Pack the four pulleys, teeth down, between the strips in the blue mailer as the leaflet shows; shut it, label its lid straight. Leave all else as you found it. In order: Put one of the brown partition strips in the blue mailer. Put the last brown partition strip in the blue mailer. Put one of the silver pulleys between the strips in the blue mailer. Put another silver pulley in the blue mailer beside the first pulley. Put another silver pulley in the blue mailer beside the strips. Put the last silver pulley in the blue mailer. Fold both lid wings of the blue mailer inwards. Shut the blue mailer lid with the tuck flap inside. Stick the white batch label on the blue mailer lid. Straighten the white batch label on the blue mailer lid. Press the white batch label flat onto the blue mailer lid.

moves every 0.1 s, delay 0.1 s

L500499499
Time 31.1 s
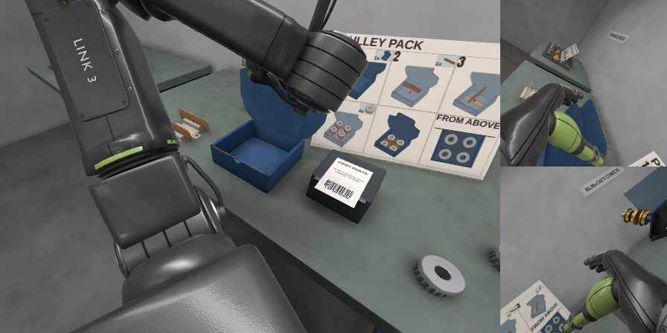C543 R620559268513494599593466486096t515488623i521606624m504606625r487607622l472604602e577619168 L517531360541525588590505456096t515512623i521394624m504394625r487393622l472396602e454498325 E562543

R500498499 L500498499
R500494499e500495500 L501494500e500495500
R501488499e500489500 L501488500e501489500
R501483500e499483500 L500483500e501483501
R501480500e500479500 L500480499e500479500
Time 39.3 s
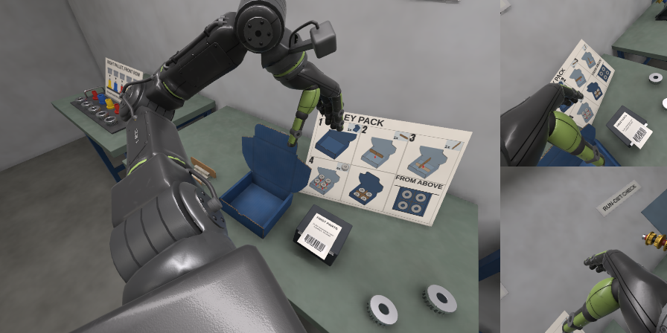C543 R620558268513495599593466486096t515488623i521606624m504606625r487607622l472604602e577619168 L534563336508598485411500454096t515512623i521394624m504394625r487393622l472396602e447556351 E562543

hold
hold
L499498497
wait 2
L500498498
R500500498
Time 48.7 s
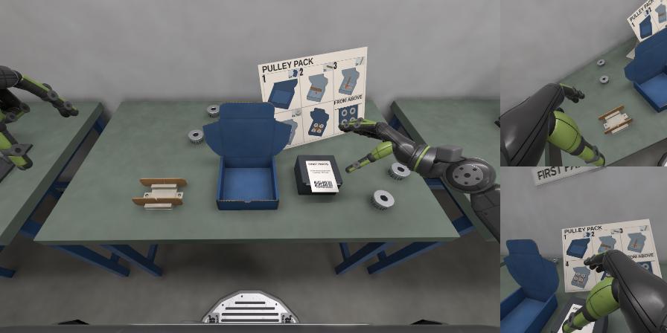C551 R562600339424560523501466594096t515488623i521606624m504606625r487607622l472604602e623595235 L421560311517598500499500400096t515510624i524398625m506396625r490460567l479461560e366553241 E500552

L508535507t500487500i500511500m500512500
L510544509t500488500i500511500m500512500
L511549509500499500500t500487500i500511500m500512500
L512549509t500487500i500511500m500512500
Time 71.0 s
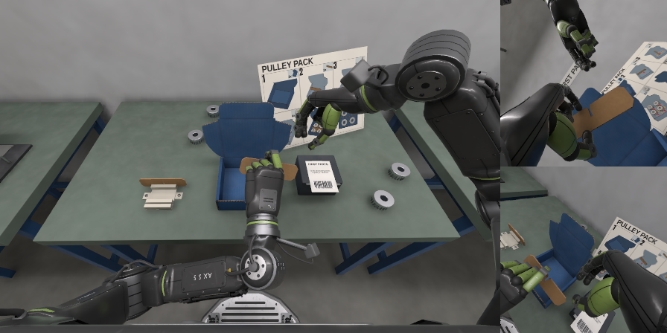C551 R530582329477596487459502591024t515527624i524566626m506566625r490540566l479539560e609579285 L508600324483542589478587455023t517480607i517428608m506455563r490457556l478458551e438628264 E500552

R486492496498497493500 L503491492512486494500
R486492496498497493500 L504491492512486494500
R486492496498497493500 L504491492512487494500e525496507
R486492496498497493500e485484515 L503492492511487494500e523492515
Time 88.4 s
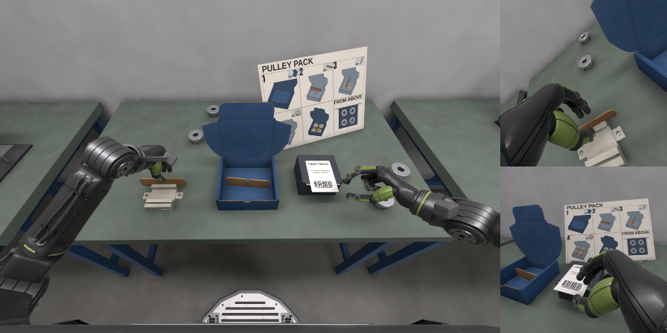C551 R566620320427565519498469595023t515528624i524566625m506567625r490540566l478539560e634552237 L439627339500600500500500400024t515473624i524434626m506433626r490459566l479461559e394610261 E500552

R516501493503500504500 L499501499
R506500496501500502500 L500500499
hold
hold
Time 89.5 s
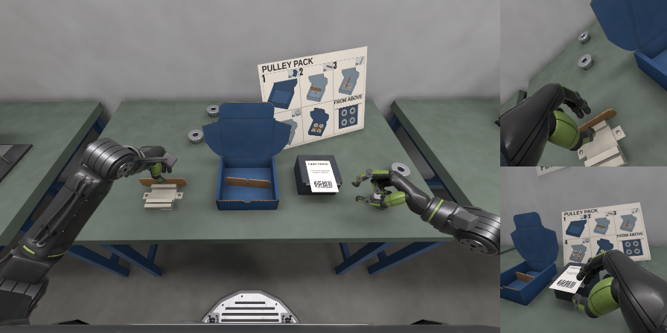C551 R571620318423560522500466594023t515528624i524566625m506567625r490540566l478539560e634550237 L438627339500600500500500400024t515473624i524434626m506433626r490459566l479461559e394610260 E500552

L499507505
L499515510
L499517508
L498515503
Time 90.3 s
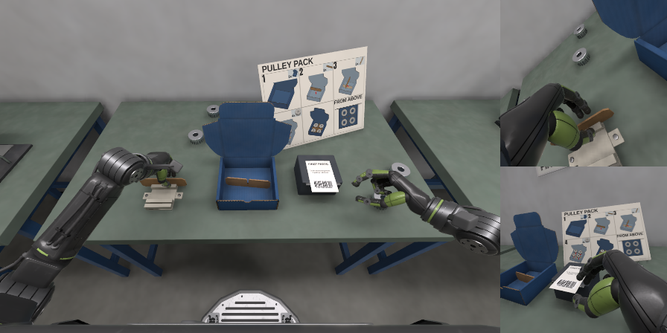C551 R571620318423560522500466594023t515528624i524566625m506567625r490540566l478539560e634550237 L438638342500600500500500400024t515473624i524434626m506433626r490459566l479461559e396612259 E500552

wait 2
Lt500495500i500506500m500506500
hold
Lt500495500i500507500m500506500
Lt500495500i500507500m500506500
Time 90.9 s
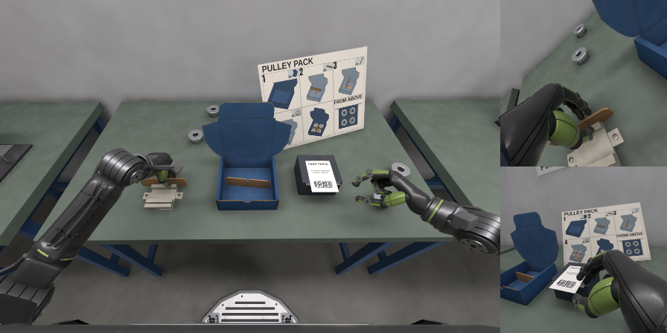C551 R571620318423560522500466594023t515528624i524566625m506567625r490540566l478539560e634550237 L438638342500600500500500400017t515470625i524438626m506438626r490459566l479461559e396612258 E500552

Lt500495500i500507500m500506500
Lt500495500i500507499m500506499
Lt500495500i500506499m500506499
Lt499495500m500505500
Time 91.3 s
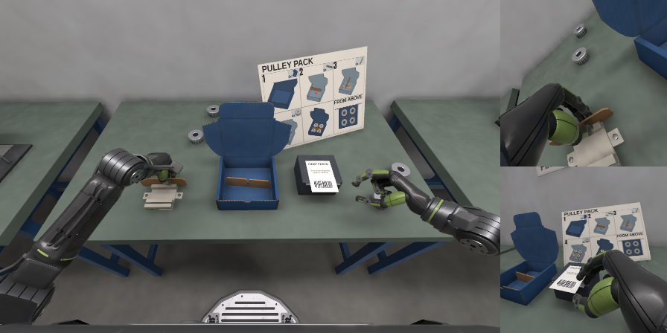C551 R571620318423560522500466594023t515528624i524566625m506567625r490540566l478539560e634550237 L438638342500600500500500400004t516464625i524446626m506445626r490459566l479461559e396612258 E500552

Lt500496498i499502499m500501499
Lt501488495i498506497m500504497r500500498l500499499
Lt502480491i497510495m499508494r500500497l500500497
Lt502478491i497511495m499509495
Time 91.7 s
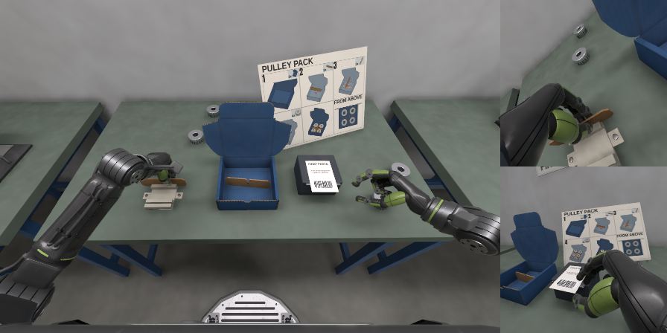C551 R571620318423560522500466594023t515528624i524566625m506567625r490540566l478539560e634550237 L438638342500600500500500400000t515462624i524448625m506447625r490459565l479461559e396612258 E500552

Lm499509495r500500497l501500497
L500492499r500500497
L500478499l501499498
L499468500500504500500r500500497l500500498
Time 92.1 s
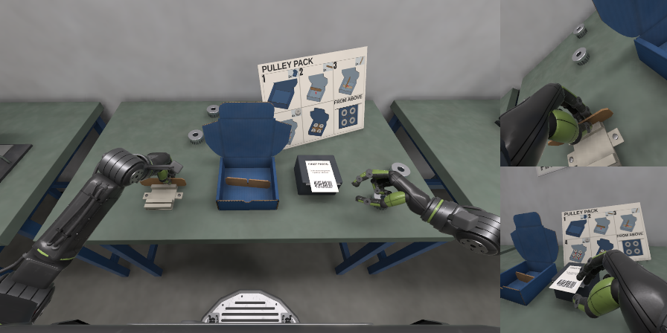C551 R571620318423560522500466594023t515528624i524566625m506567625r490540566l478539560e634550237 L438637342500600500500500400000t515461624i523448625m505448624r490459561l479461556e396612259 E500552

L499466500500512500500
L500469499500517500500r500499497l500500498
L503473498500519500500
L508479497500519500500
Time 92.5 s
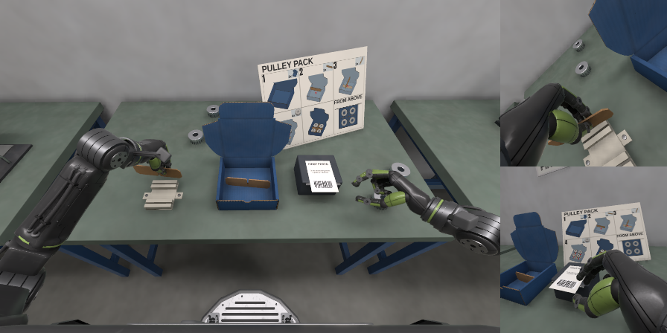C551 R571620318423560522500466594023t515528624i524566625m506567625r490540566l478539560e634550237 L438624342500600500486500401000t515461624i523448625m505448624r490459559l479461553e392607263 E500552

L514486495500519500500r499499498l500499499
L520492494500519499500
L525497493500519499500
L528500492500519500500t503480492r500499499l500499499
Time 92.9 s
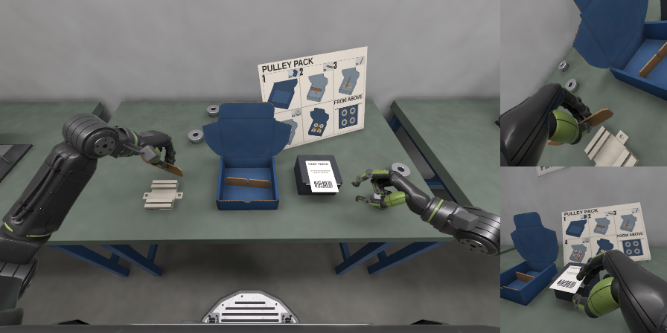C551 R571620318423560522500466594023t515528624i524566625m506567625r490540566l478539560e634550237 L444617341500600500458500409000t515461624i523448625m505448624r490458556l479460552e391603267 E500552

L529501492500519500500
L528501492500519499500
L528501491500519499500
L528501491500518500500
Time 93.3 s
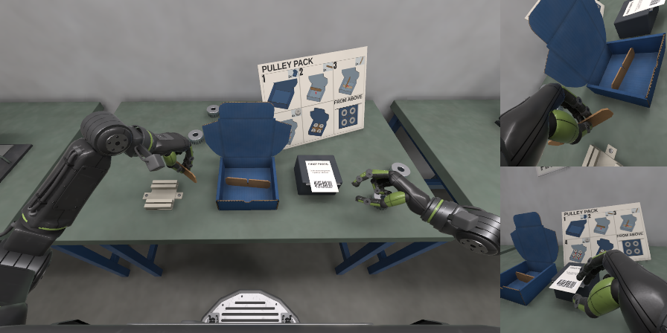C551 R571620318423560522500466594023t515528624i524566625m506567625r490540566l478539560e634550237 L457618337500600500434500425000t515461624i523448625m505448624r490457556l478459551e394604271 E500552

L528501492500518500500
L529501492500519500500
L528501491500519500500
L528501492500519499500
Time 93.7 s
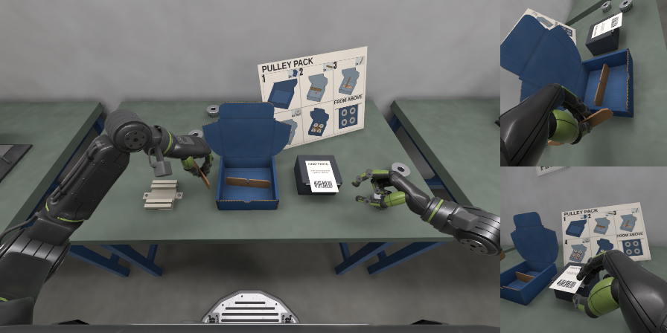C551 R571620318423560522500466594023t515528624i524566625m506567625r490540566l478539560e634550237 L469619334499600500415500447000t515461624i523448625m505448624r490457556l478459551e400605277 E500552

L528501493500519499500
L528501495500519500500
L528501497500519500500
L528502500500519500500
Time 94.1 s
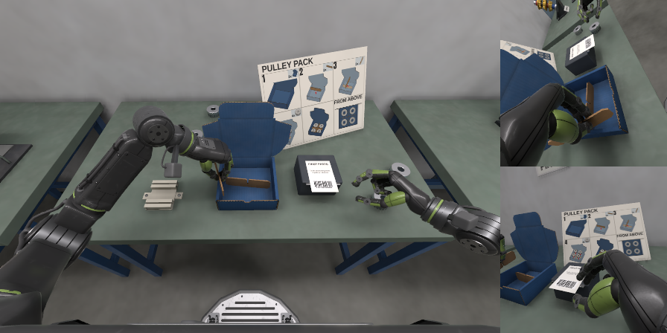C551 R571620318423560522500466594023t515528624i524566625m506567625r490540566l478539560e634550236 L482620331500600500404500473000t515461624i523448625m505448624r490457556l478459551e408605284 E500552

L528502503500518499500
L526502505500517499500
L523502505500516500500
L517501504500512500500
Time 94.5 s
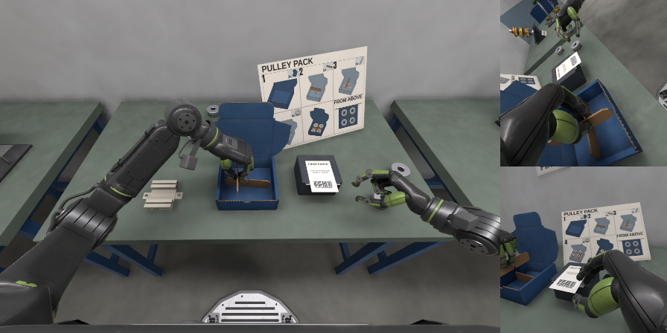C551 R571620318423560522500466594023t515528624i524566625m506567625r490540566l478539560e633549236 L494621332500600500400500500000t515461624i523448625m505448624r490457556l478459551e418603292 E500552

hold
hold
hold
hold
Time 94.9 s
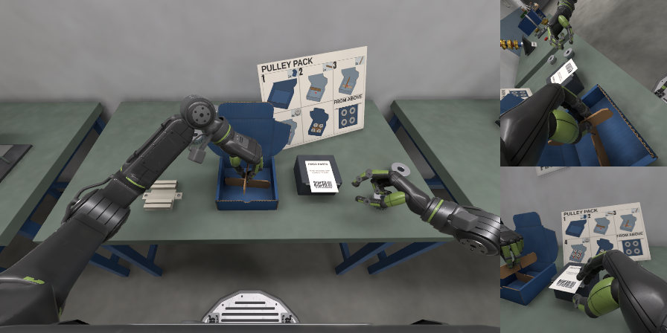C551 R571620318423560522500466594023t515528624i524566625m506567625r490540566l478539560e633549236 L499621333500600500401500511000t515461624i523448625m505448624r490457556l478459551e423602295 E500552

hold
hold
hold
L498506502501500499500
L498513505501499498500
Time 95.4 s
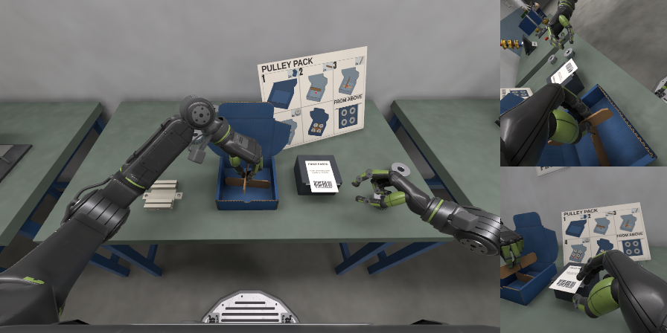C551 R571620318423560522500466594023t515528624i524566625m506567625r490540566l478539560e633549236 L499622334500600500401500511000t515460624i523448625m505448624r490457556l478459551e423602295 E500552

L498515504
L498513501
L499511499
L499509499
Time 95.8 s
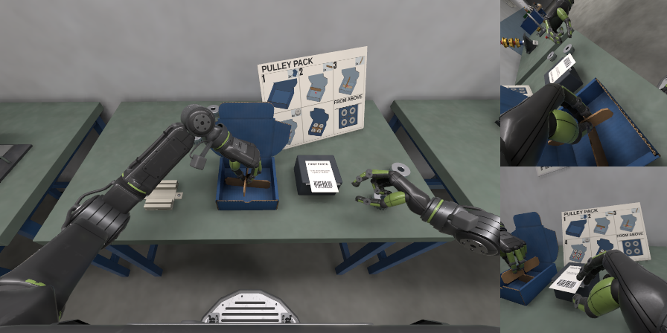C551 R571620318423560522500466594023t515528624i524566625m506567625r490540566l478539560e633549236 L498628335502600500401502510000t515460624i523448625m505448624r490457556l478459551e423604293 E500552

L499507499
L499507499
L499509499
L499510499
